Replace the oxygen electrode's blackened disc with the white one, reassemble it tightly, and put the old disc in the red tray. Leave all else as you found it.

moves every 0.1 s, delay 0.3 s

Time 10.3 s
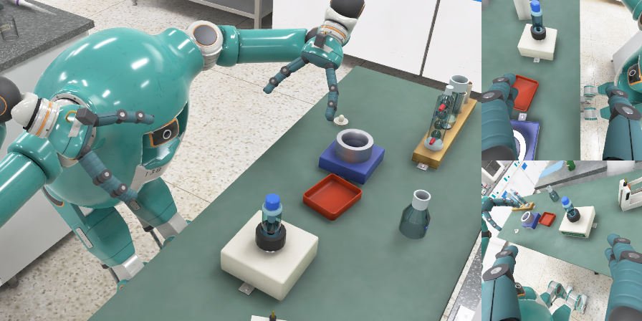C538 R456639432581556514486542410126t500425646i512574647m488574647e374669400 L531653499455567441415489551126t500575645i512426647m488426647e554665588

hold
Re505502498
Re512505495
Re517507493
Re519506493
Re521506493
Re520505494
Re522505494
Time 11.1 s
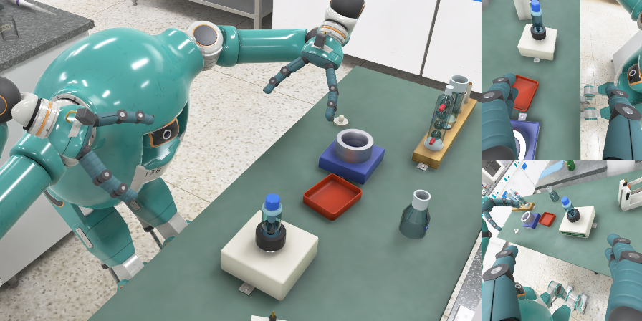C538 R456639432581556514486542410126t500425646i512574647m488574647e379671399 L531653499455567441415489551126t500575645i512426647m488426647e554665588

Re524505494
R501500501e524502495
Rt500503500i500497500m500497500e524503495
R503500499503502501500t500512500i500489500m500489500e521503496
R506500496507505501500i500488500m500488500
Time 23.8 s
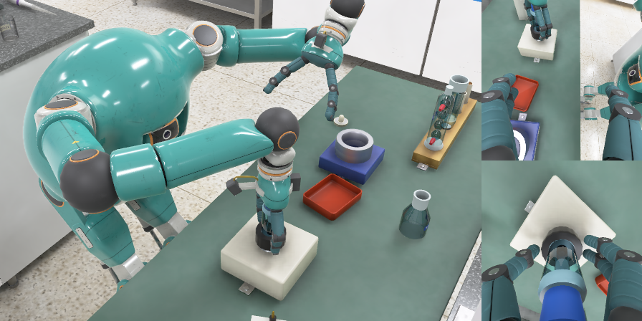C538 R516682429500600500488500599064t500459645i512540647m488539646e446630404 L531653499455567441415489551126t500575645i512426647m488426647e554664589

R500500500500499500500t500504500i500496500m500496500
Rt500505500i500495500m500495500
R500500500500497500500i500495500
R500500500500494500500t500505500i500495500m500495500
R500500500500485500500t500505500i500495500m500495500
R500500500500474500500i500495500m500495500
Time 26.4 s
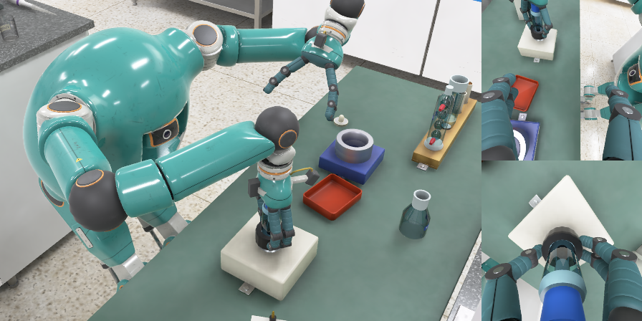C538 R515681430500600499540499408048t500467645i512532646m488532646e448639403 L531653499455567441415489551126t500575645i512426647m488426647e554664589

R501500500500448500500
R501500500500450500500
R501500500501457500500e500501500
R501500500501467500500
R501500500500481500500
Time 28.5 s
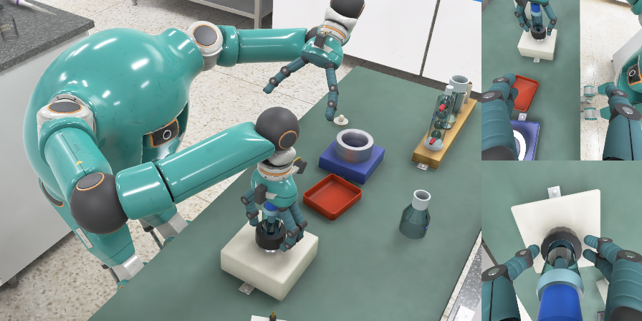C538 R515681429500600500568500427064t500459645i512540646m488540646e448640402 L531653499455567441415489551126t500575645i512426647m488426647e554665588

R500500500500553500500
R500500500500553500500
R500500500500552500500
R500500500500552500500
R500500500500553501500e498493501
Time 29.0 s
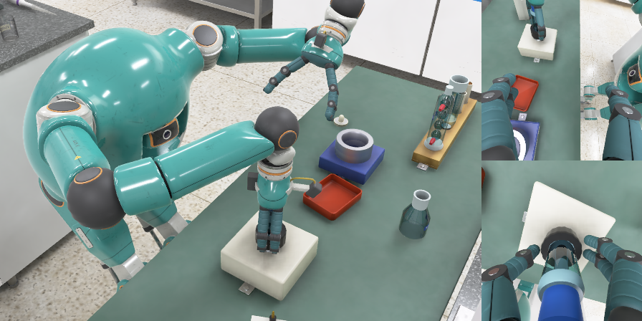C538 R516681429500600500475500403064t500459645i512540646m488540646e447638403 L531653499455567441415489551126t500575645i512426647m488426647e554664589

R499500500500553501500
R500500500499552500500
R500501500499552500500
R500500500500553500500
R500500500500553500500
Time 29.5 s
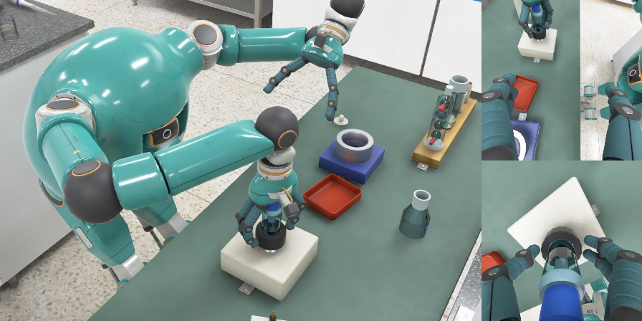C538 R515681429500600500405500467064t500459645i512540646m488540646e447635403 L531653499455567441415489551126t500575645i512426647m488426647e554664589

R500500500500552500500e498492502
R500499500500552500500
R500499500500553500500
R500500500500551500500
R500501499500543500500
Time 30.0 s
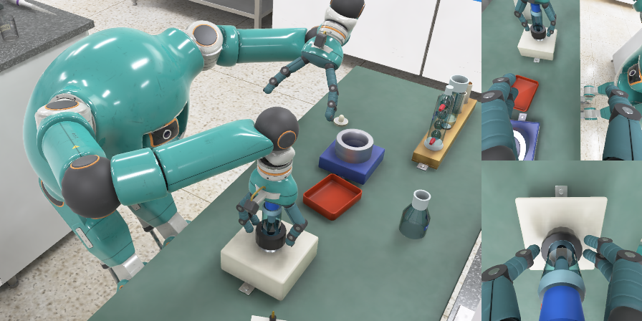C538 R515682429501600500421501561064t500459645i512540646m488540646e446633404 L531653499455567441415489552126t500575645i512426647m488426647e554664589

R500500499500533500500
R500499500500519500500
hold
hold
hold
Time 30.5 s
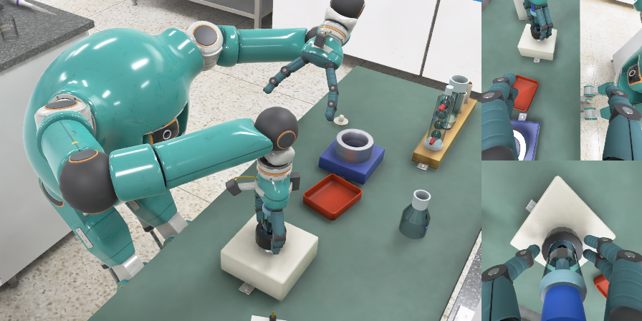C538 R515681429501600500486500599064t500459645i512540646m488540646e446631404 L531653499455567441415489551126t500575645i512426647m488426647e554665588

Rt500505500i500495500m500495500
R500501500500499500500
R500501500500497500500t500505500i500495500
R500500500500494500500t500505500i500495500m500495500
R500500500500485500500t500505500i500495500m500495500
R500500500500473500500t500499500i500495500e500500500
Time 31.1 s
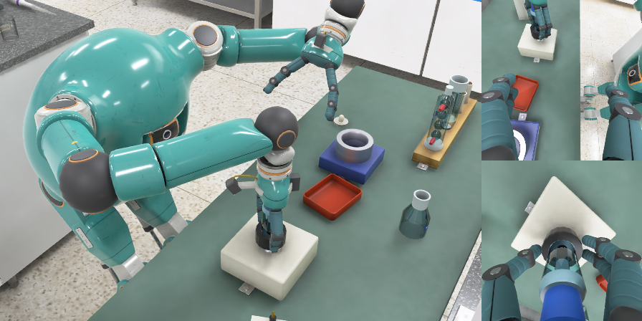C538 R515681429501600500488500599057t500463645i512536647m488536646e446630404 L531653499455567441415489551126t500575645i512426647m488426647e554665589

R500499500500461500500t500506499m500496499
R500500500500453500500t500520495i500486497m500486497
R500500500500449500500t500533489i500476493m500476494
R500500500500448500500t500536487i500473492m500473493
R499499500500448500500t500536486i500472491m500472492e501504499
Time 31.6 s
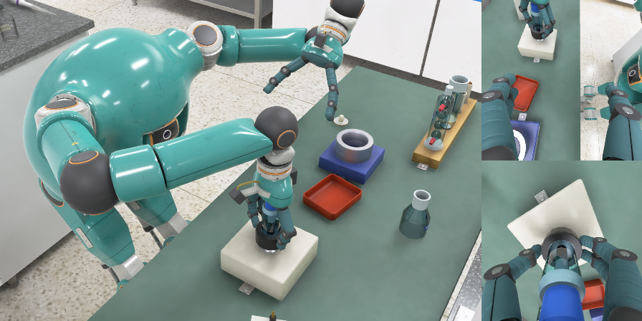C538 R515681429501600500443501582052t500464645i512533647m488533646e446631404 L531653499455567441415489551126t500575645i512426647m488426647e554664589

R499499500500448500500
R499499500500447500500
R499499500500447500500i500473492e501501500
R499499500500448500500
R499499500500448500500
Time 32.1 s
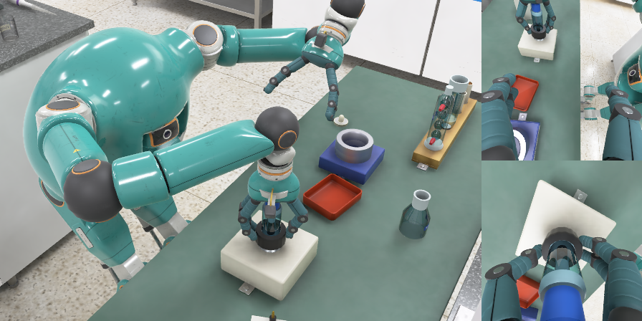C538 R516681429501600500400501498048t500466645i512532646m488532646e447634403 L531653499455567441415489551126t500575645i512426647m488426647e554664589

R499499500500448500500
R499499500500448500500
R499499500500448500500
R499499500500447500500e499503499
R499499499501447500500
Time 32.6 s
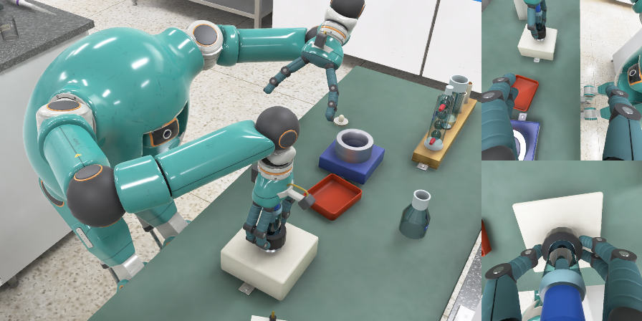C538 R516681429500600500446500416048t500466645i512532646m488532646e447637403 L531653499455567441415489551126t500575645i512426647m488426647e554664589

R499499499501448500500
R499499499500448500500
R499500500500448499500e501501500
R500500499501448500500
R500499499501448500500
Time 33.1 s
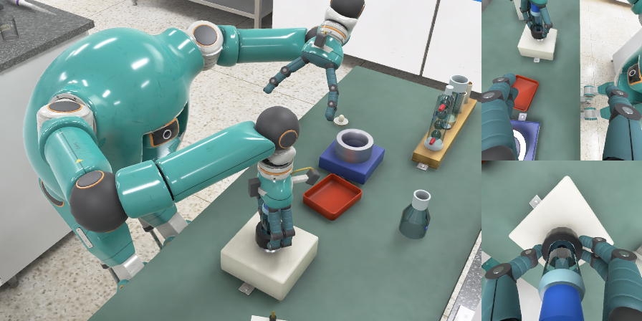C538 R515681430500600500540500408048t500466645i512532646m488532646e448639403 L531653499455567441415489551126t500575645i512426647m488426647e554664589

R500499499500448500500
R500500500500449500500
R500500500500457500500
R500499500500467500500e499499500
R500500500500481500500
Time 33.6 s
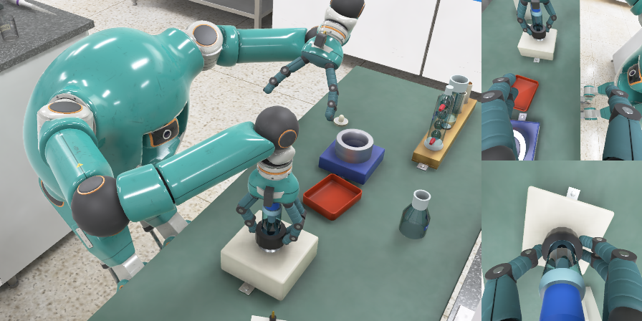C538 R515681430500600500598500482048t500467645i512532646m488532646e448641402 L531653499455567441415489551126t500575645i512426647m488426647e554664589

hold
hold
hold
Rt500519495i500486497m500486497
Rt500501500i500499500m500499500
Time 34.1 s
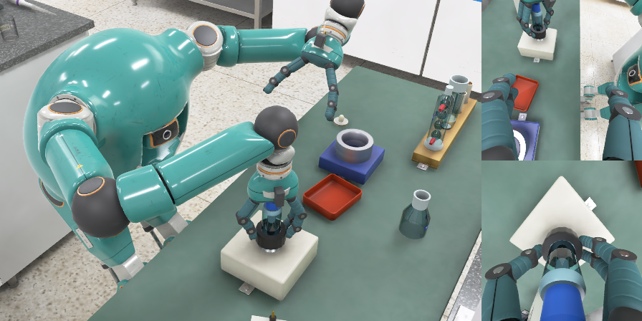C538 R515681429501600500597499522048t500467645i512532646m488532646e448642402 L531653499455567441415489551126t500575645i512426647m488426647e554665588

R500500500500502500500t500499500i500501500m500501500
R500500500500504500500t500497500i500502500m500502500
R500500500500513500500t500497500i500503500m500503500
R500500500500524500500t500495500i500507500m500506500
R500500499500538501500t500495500i500507500
R500500500500548501500t500497500i500504500
R500500500500552500500
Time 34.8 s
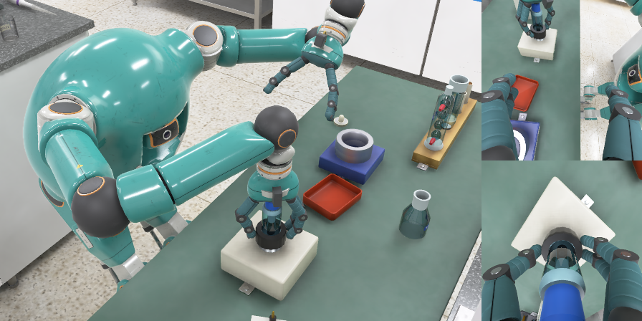C538 R515681430501600500600499508056t500463645i512535647m488535646e448642402 L531653499455567441415489551126t500575645i512426647m488426647e554665588

R500500500500553500500e497494500
R500500500500554500500
R500500500500554500500
R500500500500554500500
R500500500500553500500
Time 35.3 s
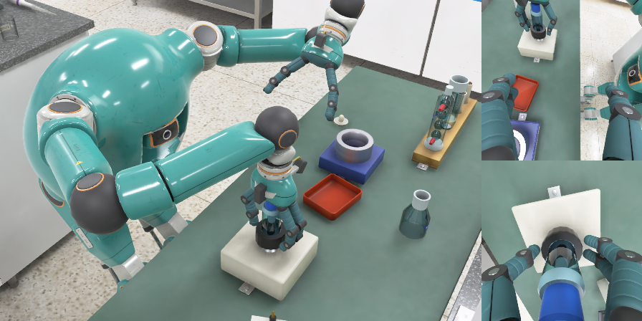C538 R515681429500600500567500426064t500459645i512540647m488540646e448640402 L531653499455567441415489551126t500575645i512426647m488426647e554665588

R500500500500553500500e498492501
R500500500500554501500
R500499500500554501500
R500501500500553500500
R500500500499553500500
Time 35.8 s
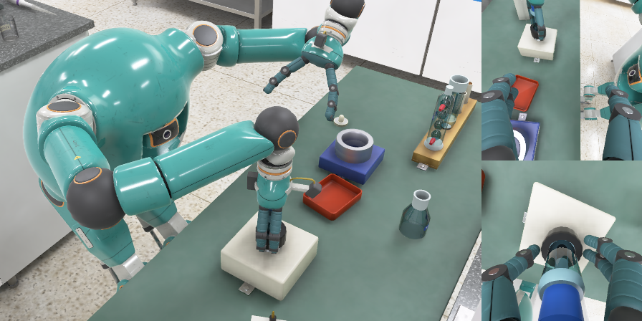C538 R515681429501600500473500404064t500459645i512540647m488540646e447638403 L531653499455567441415489551126t500575645i512426647m488426647e554664589

R499499500499553500500
R500500500500553500500
R500501500500554500500e498494501
R500500500500554500500
R500499500500553500500
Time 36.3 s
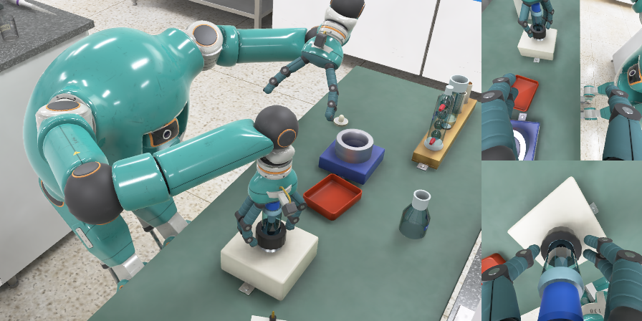C538 R515681429501600500404501471064t500459645i512540647m488540646e447635403 L531653499455567441415489551126t500575645i512426647m488426647e554664589

R500500500500553500500
R500500500500554501500e499493502
R500500500500554501500
R500500500500552500500
R500500500500543500500
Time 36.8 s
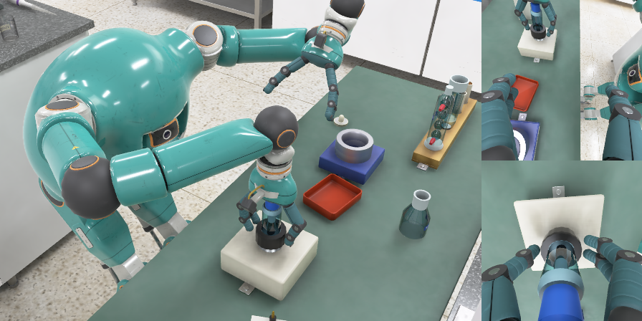C538 R515681430501600500425501566064t500459645i512540647m488540646e446633403 L531653499455567441415489551126t500575645i512426647m488426647e554665588

R500500500500533500500
R500500500500518500500
R500500500500506500500
hold
hold
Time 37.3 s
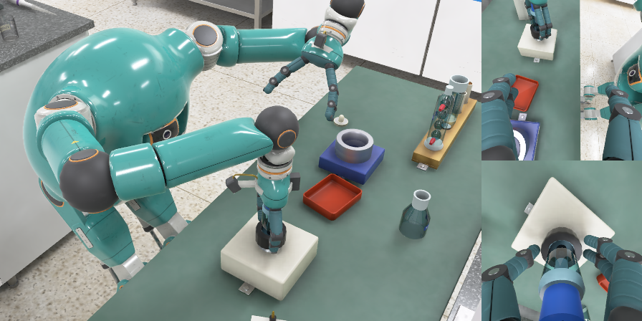C538 R515681430500600500493500600064t500459645i512540647m488540646e446630404 L531653499455567441415489551126t500575645i512426647m488426647e554665588

R500500500500499500500t500504500i500496500m500496500 Lt500496500i500504500m500504500
Rt500505500i500495500m500495500 Lt500488500i500512500m500512500
R500500500500497500500i500495500 Lt500488500i500512500m500512500
R500500500500494500500t500505500i500495500m500495500 Lt500490500i500511500m500511500
R500500500500485500500t500500501i500495500m500495500 Lt500493500i500511500m500511500
R500500500500474500500i500495500m500495500e500500500 Lt500494500i500511500m500511500
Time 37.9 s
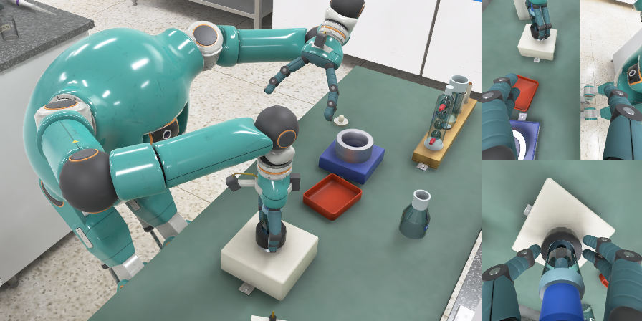C538 R515681430500600500495500600059t500462645i512538647m488538646e446630404 L531653499455567441415489551122t500571646i512431647m488431647e554665589

R500500500500461500500i500495500m500501500 Lt500494500i500511500m500511500
R500500500500452500500t500504500i500498500m500498500 Lt500494500i500511500m500511500
R500500499500449500500t500511498i500493499m500493499 Lt500493500i500511500m500511500
R500500499500448500500t500517496i500489497m500488498e500503499 Lt500492500i500511500m500511500
R500500500500447500500t500517496i500487497m500487498 Lt500491500i500512500m500512500
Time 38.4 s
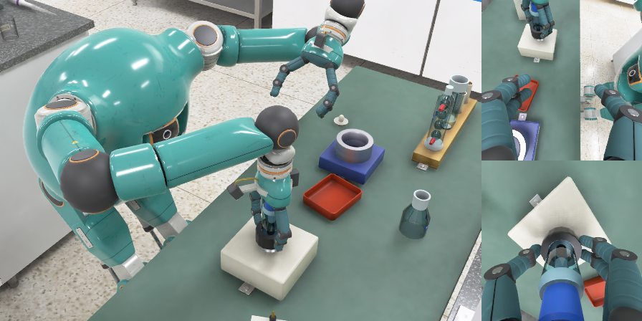C538 R515681430500600500457500590054t500462646i512533647m488533646e446631404 L531653499455567441415489551091t500557646i512448647m488448647e554664589

R500500500500448500500t500518496i500486497m500486497 Lt500491500i500512500m500512500
R500500500501448499500i500486497 Lt500491500i500512500m500512500
R500499500501448499500 Lt500492500i500511500m500511500
R500499500500448500500e501502500 L498500498502499499500t500489500i500506500m500506500
R500500501500447500500 L495500496505497498500t500488500i500504500m500504500
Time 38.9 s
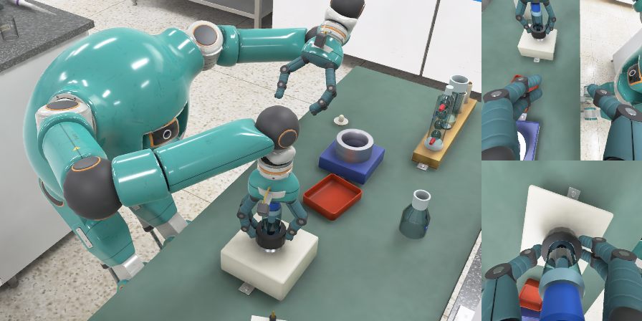C538 R515681429500600500401500515050t500465645i512532646m488532646e447634403 L531653499455567441415489551064t500546646i512465647m488465647e554664589

R500500501500447499500 L491499493508495497500t500488500
R499500501500448499500 L488499491510493496500t500498499i500504499m500504499
R499499501500448500500 L486499490512491494500t500494498i500507498m500507498
R500500501500448500500e502503500 L486499490512489493500t500497500i500500499m500500499
R499500500501448500500 L487498491511488492500i500498500m500498500
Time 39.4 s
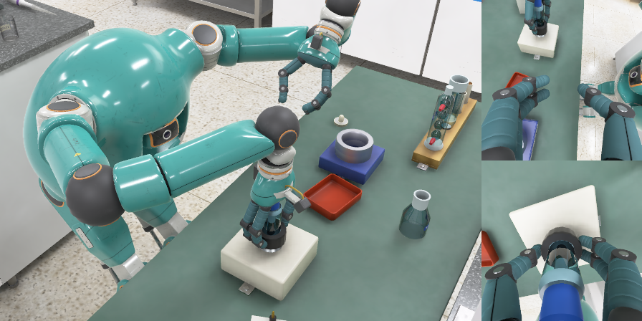C538 R515681429500600500433500426050t500465645i512531646m488532646e447636403 L529653497459572444413488547038t500530646i512475647m488475647e554661586

R499499500501447500500 L489498492510487491500
R499500501500447500500 L491499492508486491500i500498501m500498501
R499500501500448500500e501502500 L492500493506486490500
R499499500501448500500 L493502494505486490500
R499500500501448500500 L494504495504486490500e494476488
